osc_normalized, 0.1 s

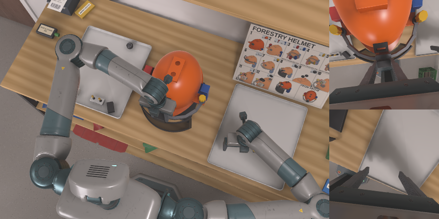R 425 -361 98, 0 0 -100, 25 -97 0, 111. L 426 -20 224, -3 -1 -100, -4 -100 1, 48. Base. Camera 28 -255 1657, 28 15 -95, 32 -95 -6

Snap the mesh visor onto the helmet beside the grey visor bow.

[0.000, 0.000, 0.000, 0.000, 0.000, 0.000, -0.73, 0.000, 0.000, -0.016, 0.000, 0.000, 0.000, 0.41, 0.000, 0.000, 0.000]
